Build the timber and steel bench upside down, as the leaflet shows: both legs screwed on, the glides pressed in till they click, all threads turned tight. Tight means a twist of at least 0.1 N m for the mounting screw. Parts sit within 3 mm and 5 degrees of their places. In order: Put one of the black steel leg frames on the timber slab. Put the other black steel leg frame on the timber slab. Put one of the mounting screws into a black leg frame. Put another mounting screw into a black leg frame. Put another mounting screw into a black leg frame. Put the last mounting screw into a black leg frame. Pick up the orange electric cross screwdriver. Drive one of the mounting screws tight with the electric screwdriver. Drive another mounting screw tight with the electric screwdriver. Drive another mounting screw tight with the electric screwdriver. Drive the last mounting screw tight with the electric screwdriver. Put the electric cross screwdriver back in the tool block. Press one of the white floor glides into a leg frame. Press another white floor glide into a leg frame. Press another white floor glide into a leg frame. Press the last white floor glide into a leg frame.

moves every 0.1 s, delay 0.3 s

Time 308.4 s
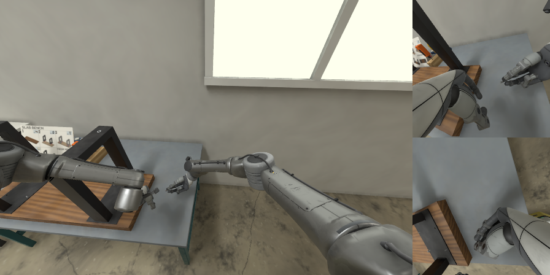C537 R446682366412520457509596527001t517541634i526558635m506557635r489546562e543596329 L431674342524597500554487417010t517468623i518430624m507453580r489456571e371564307 E498537

R503495506511489497500t498506498 L503497490500495500500
R502495506511489497500t498506498e485493500 L504497490499495501500
R502495505511489497500t498506498 L503497490499496501500
R503495505511489496500t498506498 L503498490500496500500
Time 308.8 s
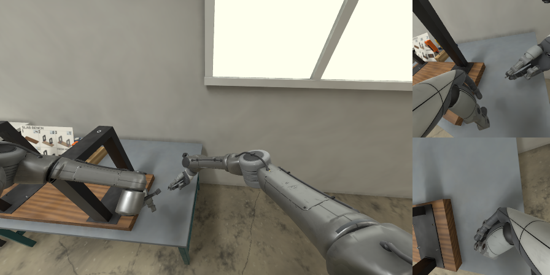C537 R448681369421532447508590543001t517541634i526558635m506557635r489546562e540594330 L432673338524597502561486422010t517468623i518430624m507453580r489456571e371565306 E498537

R502495505511489496500t498506498 L503498490500496500500
R502495504511489497500t498506498 L503498490500496500500
R502495504512489497500t498506498 L502498491500496500500
R502495504512490497500t498506498 L502499491500497500500e503501503
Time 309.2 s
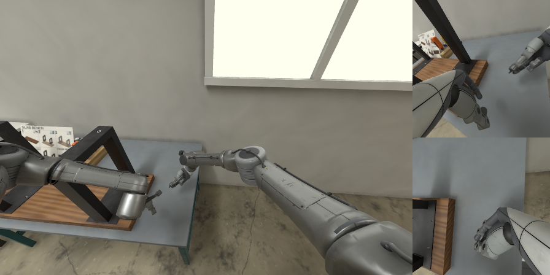C537 R449680372433545441504581558001t517541634i526558635m506557635r489546562e536590330 L433672334524597503566486426010t517468623i518430624m507453580r489456571e371567307 E498537

R502495502511490497500t497506498 L502499491500497501500e505502504
R502495502511490497500t497506498 L503499490499497501500
R502495503512490497500t497506498 L502499490499497500500
R502496502512490497500t497506498 L502499490500497500500
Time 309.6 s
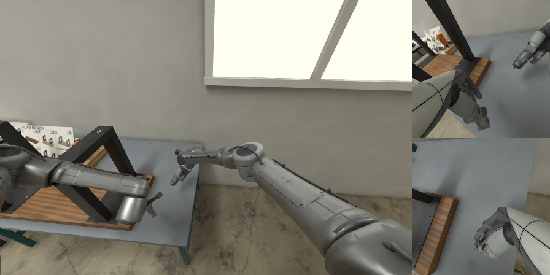C537 R450679374445558440497570571001t517541634i526558635m506557635r489546562e535586332 L434671331523597504570486430010t517468623i518430624m507453580r489456571e372567307 E498537

R503496502512490497500t497506498 L502499491
R503496501512490497500t497506498 L502499491500498500500
R504496501512490497500t497506498 L502499491500497500500
R504496501512491497500t497506498e497486503 L502499491500497500500
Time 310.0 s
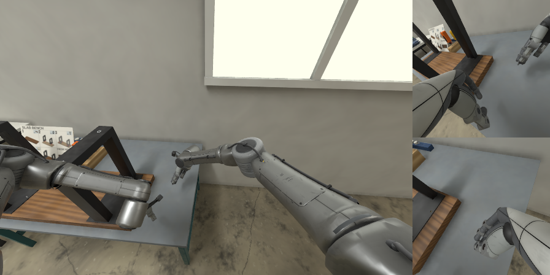C537 R451678376457571443488558581001t517541634i526558635m506557635r489546562e535582333 L434672327523597505573486433010t517468623i518430624m507453580r489456571e373569307 E498537

R504497501512491497500t497506498 L502499491500497501500
R503496500512491496500t497506498 L502499491500497501500
R504497500512491496500t497506498 L502499490500497500500
R505497500512491496500t497506498e505498501 L502499490
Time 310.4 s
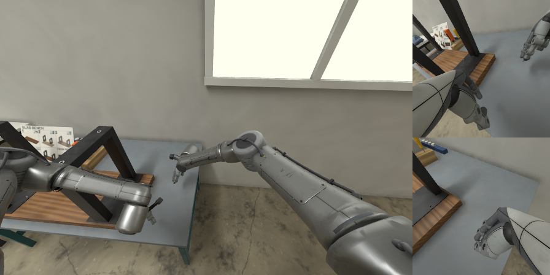C537 R453678378469582452479543588001t517541634i526558635m506557635r489546562e535576335 L435671324523597505575486436010t517468623i518430624m507453580r489456571e373571307 E498537

R506498499513491496500t497506498e509504502 L502498491499498500500
R507498499513491496500t497506498m501497499 L503498491499497500500
R507499499512491497500t497506498 L503498491500497500500
R507499498512491496500t497506498 L502498490500497501500
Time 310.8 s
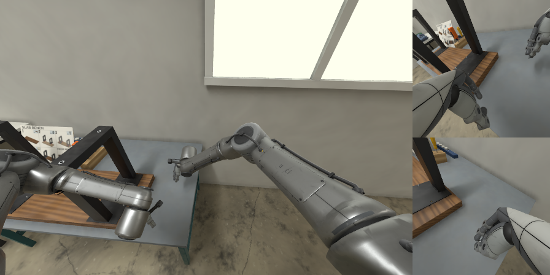C537 R454677379481591464469529590001t517541634i526558635m506557635r489546562e536573336 L435671320522597506578486439010t517468623i518430624m507453580r489456571e373573307 E498537

R508499499512492496500t497506498 L502498490500496501500
R508499499512492496500t497506498 L503498490500496500500
R509500498512493496500t497506498 L503498491500497500500
R508500498511494496500t497507498 L503497492500497500500
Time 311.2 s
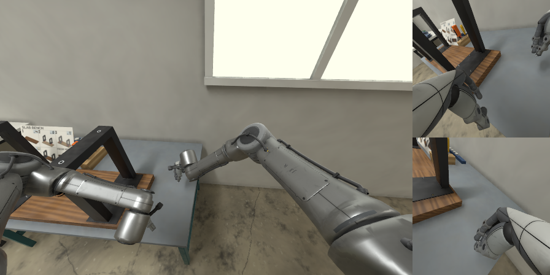C537 R457677380491598480458514590001t517540634i526558635m507557635r489546562e541574336 L436671316522597507581486443010t517468623i518430624m507453580r489456571e374575307 E498537

R506500499508495497500t497507498 L503498494
R505500499505496498500t497507498 L502498496500498500500
R504500499503498499500t497507498 L501499497
Rt497507498
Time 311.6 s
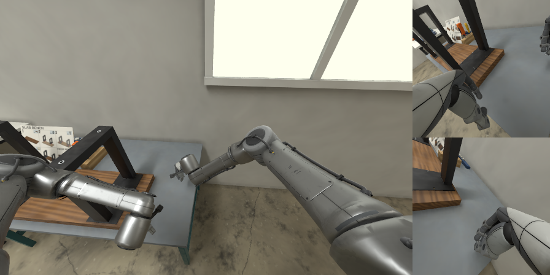C537 R460677381498600496450502586001t517540634i526558635m507557635r489546562e545576336 L436670313522597508583485447010t517468623i518430624m507453580r489456571e374577307 E498537

R501499499t497507498
Rt497507498
Rt497507498
Rt497507498 B500503502
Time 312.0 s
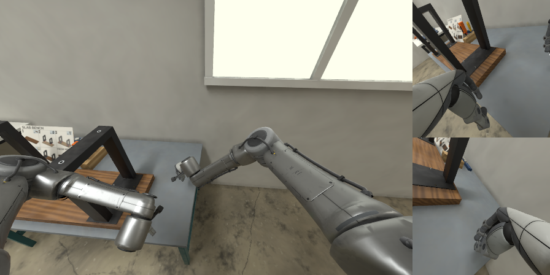C537 R461677381499600500448500585001t517540634i526558635m507557635r489546562e546577336 L437670312522597508584485448010t517468623i518430624m507453580r489456571e375578307 E498537

Rt497507498i499496499 B501514507
Rt497507498 B502528514
R496500499500499499500t497507498 L496500499500500500500 B502541520
R495500499t497506498 B502550525
Rt497506498 B502554528
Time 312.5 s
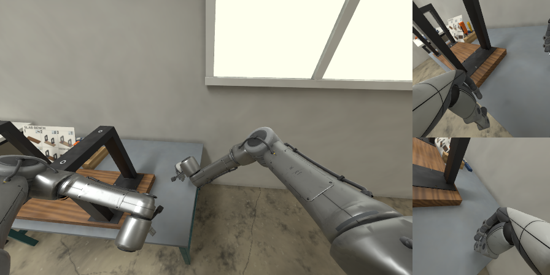C537 R460677381499600500448500585001t517540634i526559636m507557635r489546562e540577337 L435669312521597508584486448010t517468623i518430624m507453580r489456571e369578307 E498537

Rt497506498 B502554528
Rt497507498 B501549525
Rt497507498 B501539520
Rt497507498 B501527514
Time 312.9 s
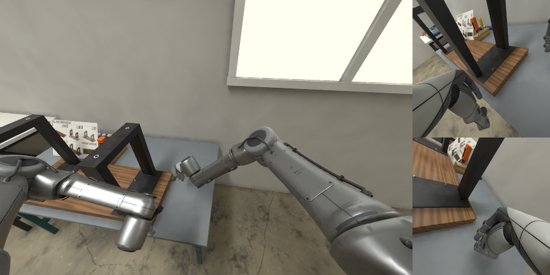C537 R462678381500600500447500585001t517540634i526558636m507557635r489546562e542577337 L437670312521597508584486448010t517468623i518430624m507453580r489456571e372578306 E498537

Rt497507498 B501513507
Rt497507498
Rt497507498
Rt497507498
